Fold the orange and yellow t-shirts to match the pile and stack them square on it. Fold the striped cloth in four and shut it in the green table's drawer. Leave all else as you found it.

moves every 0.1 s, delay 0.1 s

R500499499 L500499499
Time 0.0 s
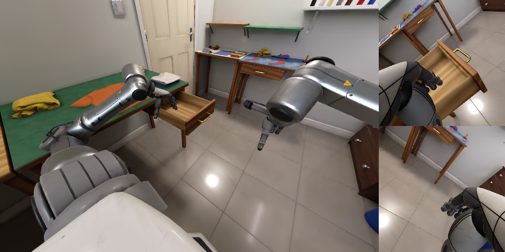C540 R567586335500600500568500573104t509490633i525612635m507613635r489613631e616542261 L465593387500600500432500427104t509510633i525388635m506387635r489387631e382585327 E543541

R500498499 L500498499
R500495499e499497501 L500495499e501496501
R500491498e500493501 L500490498e501492501
R500487498e500488501 L500486498e500487500
R500483498e500484501 L500483498e500483500
R500479499e499480501 L500479499e501479501
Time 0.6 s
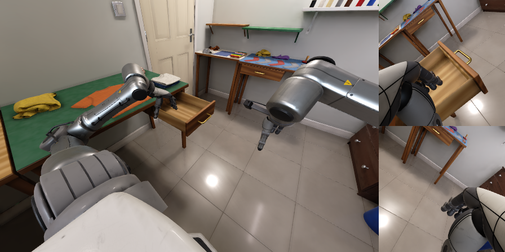C540 R567586335500600500568500573104t509490633i525612635m507613635r489613631e616542260 L465593387500600500432500427104t509510633i525388635m506387635r489387631e382585327 E543541

R500475499e499478501 L500475499e501477502
R500472499e499476501 L500472499e501475503
R500472499e499475501 L500471499e501475503
R500474498e499476501 L500473499e501476502
R500477498e500478501 L500476499e500477501
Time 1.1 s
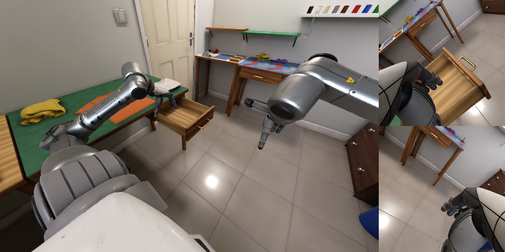C540 R567584335500600500568500573104t509490633i525612635m507613635r489613631e616541261 L465591387500600500432500427104t509510633i525388635m506387635r489387631e382584328 E543541

R500478499e500479501 L500477498e500478501
R500479499e499480501 L500478498e500479500
R500478499e500479501 L500478499e501479500
R500476498e500478501 L500477499e501477500
R500475498e500477501 L500475498e500476501
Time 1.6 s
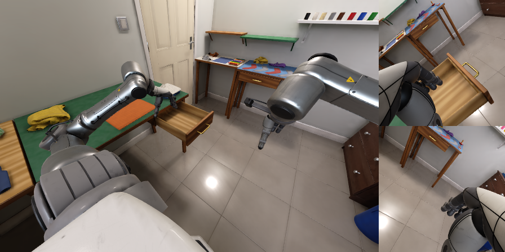C540 R567584335500600500568500573104t509490633i525612635m507613635r489613631e616541260 L465591387500600500432500427104t509510633i525388635m506387635r489387631e382585328 E543541

R500477498e499479501 L500476498e500477501
R500478499e499480501 L500478499e501479501
R500477499e499479501 L500477499e501478501
R500477499e499478501 L500477499e501478501
R500476498e500478500 L500475498e500477501
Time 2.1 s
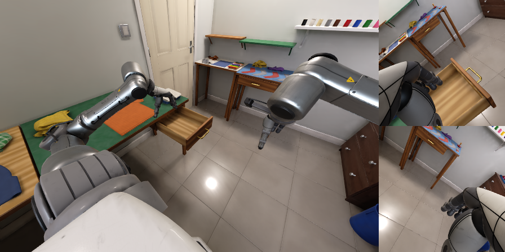C540 R567584335500600500568500573104t509490633i525612635m507613635r489613631e616541260 L465591387500600500432500427104t509510633i525388635m506387635r489387631e382584328 E543541

R500477498e500479501 L500476498e501478501
R500476498e499478501 L500476498e501477501
R500478499e499479501 L500478499e500478500
R500477499e499478501 L500477499e500477501
R500478498e500479501 L500477498e501478501
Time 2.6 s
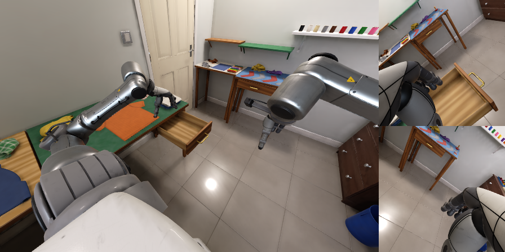C540 R567584335500600500568500573104t509490633i525612635m507613635r489613631e616541260 L465591387500600500432500427104t509510633i525388635m506387635r489387631e382584328 E543541

R500476498e500478500 L500475498e501477501
R500476498e500478501 L500476498e501477501
R500475499e499477501 L500475499e501476501
R500476498e499477501 L500476499e501476501
R500475498e499476501 L500474499e501475501
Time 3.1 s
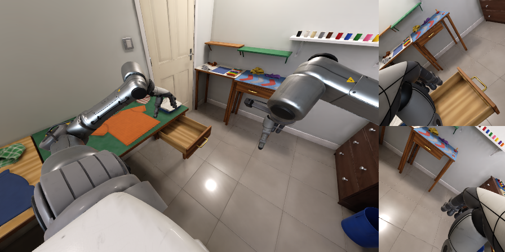C540 R567584335500600500568500573104t509490633i525612635m507613635r489613631e616541260 L465591387500600500432500427104t509510633i525388635m506387635r489387631e382585328 E543541

R500476498e499477501 L500475498e500476501
R500476499e499478501 L500476498e500477501
R500478499e499480501 L500478498e501479501
R500478498e500480501 L500478498e501479501
R500481498e500481501 L500480498e501480500
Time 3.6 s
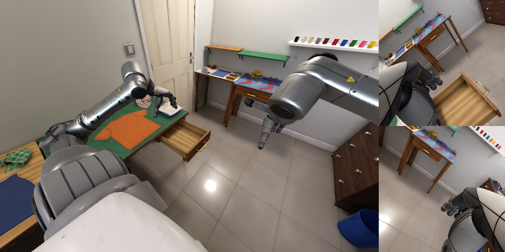C540 R567584335500600500568500573104t509490633i525612635m507613635r489613631e616541260 L465591387500600500432500427104t509510633i525388635m506387635r489387631e382584328 E543541

R500484498e500484501 L500484498e500482499
R500489498e500489501 L500489498e501487499
R500493498 L500493498
hold
hold
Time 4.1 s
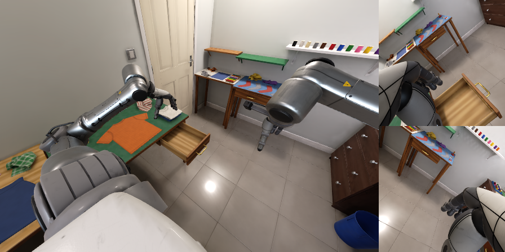C540 R567586335500600500568500573104t509490633i525612635m507613635r489613631e616542260 L465594387500600500432500427104t509510633i525388635m506387635r489387631e382586327 E543541

hold
hold
E501500
E514500
E541501
E576502
